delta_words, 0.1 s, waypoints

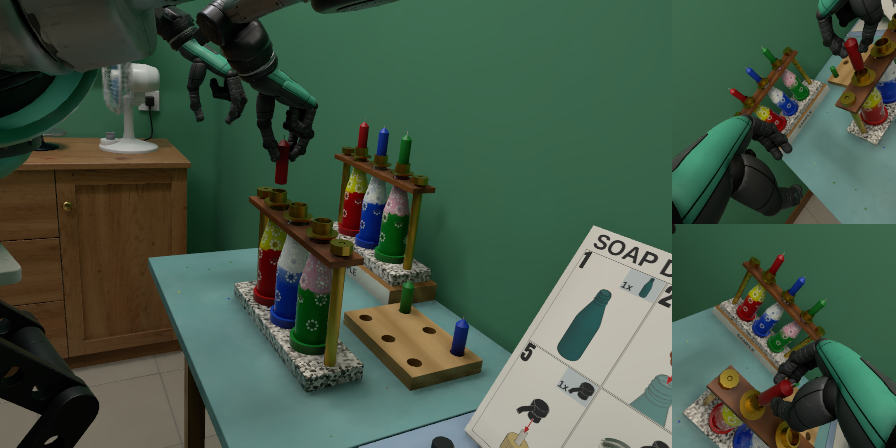R -71 153 814, 3 100 3, 75 -4 66, 12, tips 14 34 124, 23 63 125, 6 61 125, -10 43 56, -22 42 51. L -217 128 991, 1 100 1, -100 1 -7, 39, tips 15 -20 125, 24 -74 125, 6 -74 125, -10 -41 66, -22 -39 59. Base. Camera 435, 3 31 95, 100 -9 0

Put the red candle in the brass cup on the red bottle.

R left 3 down 5 tipaway 1 tipright 1 close 12t502509497i499495498m500495498r500500500l500500500 L right 1 up 1 tipaway 0 close 1t500501500i500500500m500500500r500500500l500500500 B500500500
